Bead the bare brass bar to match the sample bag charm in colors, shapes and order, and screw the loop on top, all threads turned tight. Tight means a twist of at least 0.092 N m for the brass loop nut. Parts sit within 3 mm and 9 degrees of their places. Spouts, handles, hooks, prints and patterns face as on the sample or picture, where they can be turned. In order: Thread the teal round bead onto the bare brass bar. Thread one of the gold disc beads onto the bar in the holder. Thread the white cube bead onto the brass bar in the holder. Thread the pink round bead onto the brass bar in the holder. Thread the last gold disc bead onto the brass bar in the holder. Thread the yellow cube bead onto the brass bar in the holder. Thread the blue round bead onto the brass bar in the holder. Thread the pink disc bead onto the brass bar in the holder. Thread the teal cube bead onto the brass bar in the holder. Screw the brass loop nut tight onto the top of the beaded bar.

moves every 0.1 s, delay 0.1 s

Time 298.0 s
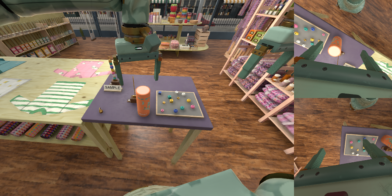C544 R591544322500600499403500477110e615486255 L493549323500600500403500477110e433498283

hold
B502498500
B507495500
B513490500
R501501502 B519485500
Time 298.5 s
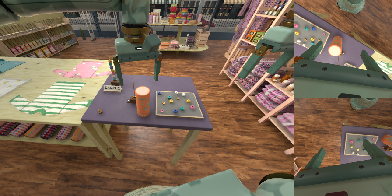C544 R591544323500600500403500477110e615486255 L493549323500600501403500477110e433498284

B523481500
L501500501 B526479500
B526479500
B523482500
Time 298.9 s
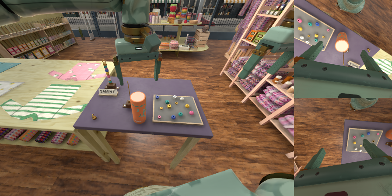C544 R591544322500600499403500477110e615486254 L493549323500600500403500477110e432498283

B518485500
B513490500
B506495500
hold
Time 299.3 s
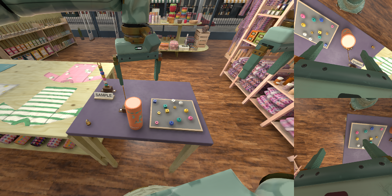C544 R591544322500600499403500477110e615486254 L493549323500600500403500477110e432498283

hold
hold
hold
hold
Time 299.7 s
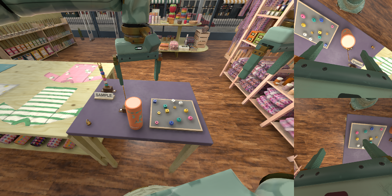C544 R591544322500600499403500477110e615486255 L493549323500600501403500477110e433498283

hold
hold
hold
R500500500
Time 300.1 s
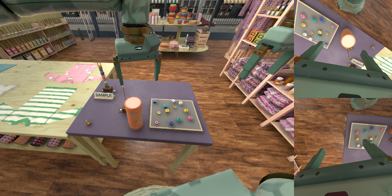C544 R591544322500600499403500477110e615486255 L493549323500600500403500477110e433498283

R502502501501500499500
R505504502502499498500e501500498
R507506503503498498500e500500497
R510508505505497497500e501500496
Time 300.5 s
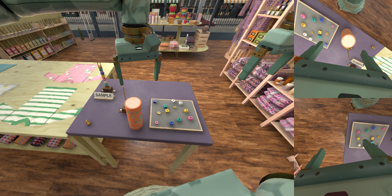C544 R593546323502600502403503476110e615486254 L493549323500600500403500477110e433498283

R513511507506496496500e502501496
R516513509507495495500e502502495
R518515509508493493500e502502494
R519515510509491492500e503502492
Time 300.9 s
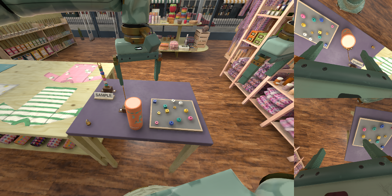C544 R599551327509599512406512469110e616486252 L493549323500600500403500477110e432498283

R519515511510489492500e503502492
R520517511511486491500e503503491
R519517512512483490500e503503489
R516516511512480489500e504503489
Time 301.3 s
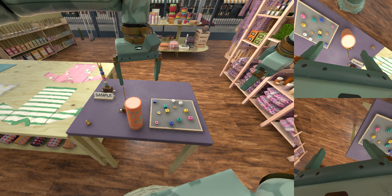C544 R607559332517594530416529454110e618488249 L493549323500600500403500477110e432498283

R512515511512477489500e504504488
R507515510512473489500e505505488
R501515509513470489500e506507488
R493512510514468489500e507509488
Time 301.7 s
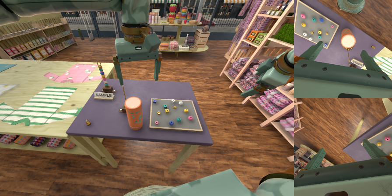C544 R610566336515584552444550434110e620490244 L493549323500600500403500477110e433498283

R485510510515466489500e509513489
R479507511517464489500e511517491
R474503513518462489500e514521494
R469500515520461489500e516526498
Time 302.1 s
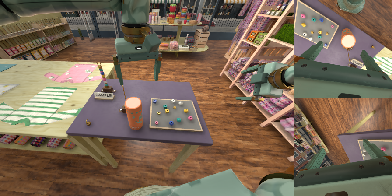C544 R602569341493568573490572431110e624497240 L493549323500600500403500477110e433498283

R466497517523461489500e518531503
R463496516525461488500e518536507
R461497514526462487500e517539512
R458499510527462486500
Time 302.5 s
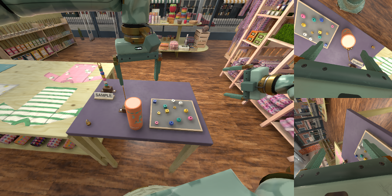C544 R586568348458545579535588468110e631511244 L493549323500600500403500477110e432498283

R456504504527462484500
R455508499527463484500e509539522
R455513493527463484500e505538526
R456518488526464484500e502534527
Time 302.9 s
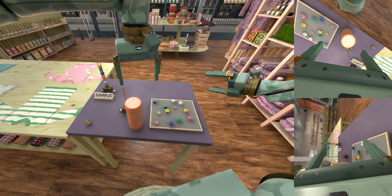C544 R567571348427529561555578529110e635527253 L493549323500600501403500477110e432498283

R459523484524464484500e499530528
R462526481523465484500e497526529
R466530480522466484500e494523529
R471530480520467484500
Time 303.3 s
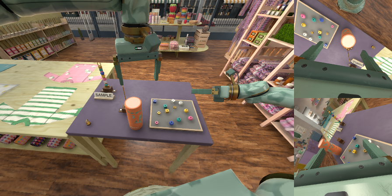C544 R551582340410532528541547578110e634538265 L493549323500600500403500477110e433498283

R477532480518468484500
R483531482517470485500e491513526
R488530485516472487500
R492527488514475487500
